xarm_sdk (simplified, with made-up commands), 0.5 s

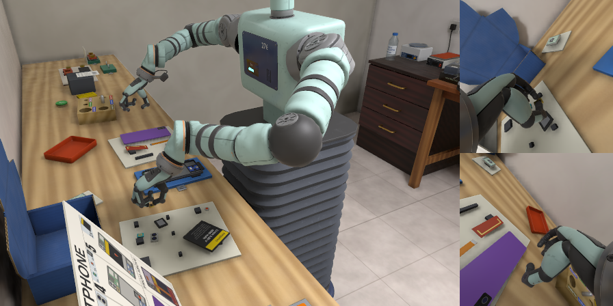R 389 -330 100, -1 0 -100, 100 0 -1, 25, tips 13 13 91, 14 64 92, 5 37 62. L 480 159 44, 0 0 -100, -100 9 0, 2, tips 15 -28 90, 15 -48 91, 5 -38 54. Base. Camera 625 878 585, -39 -78 -49, -89 45 -1
right.set_servo_cartesian([388.7, -329.8, 100.3, -179.7, 0.2, 90.0])
right.set_gripper_position(258)
right.move_thumb(12.9, 13.5, 90.7)
right.move_index(13.7, 64.4, 91.5)
right.move_middle(5.1, 36.7, 62.2)
left.set_servo_cartesian([480.3, 158.6, 43.8, -179.8, 0.3, -95.1])
left.set_gripper_position(22)
left.move_thumb(14.6, -28.3, 89.8)
left.move_index(15.4, -48.3, 91.0)
left.move_middle(5.5, -37.7, 54.0)
base.move(0.0, 0.0, 0.0)

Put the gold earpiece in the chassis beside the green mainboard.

right.set_servo_cartesian([388.7, -329.9, 100.1, -179.7, 0.2, 90.0])
right.set_gripper_position(260)
right.move_thumb(12.9, 13.4, 90.8)
right.move_index(13.4, 64.6, 92.3)
right.move_middle(5.8, 36.7, 62.3)
left.set_servo_cartesian([430.4, 49.8, 42.0, -179.8, 0.4, -91.4])
left.set_gripper_position(0)
left.move_thumb(14.7, -31.0, 88.6)
left.move_index(15.7, -45.4, 89.7)
left.move_middle(5.5, -37.7, 53.9)
base.move(0.0, 0.1, 0.0)
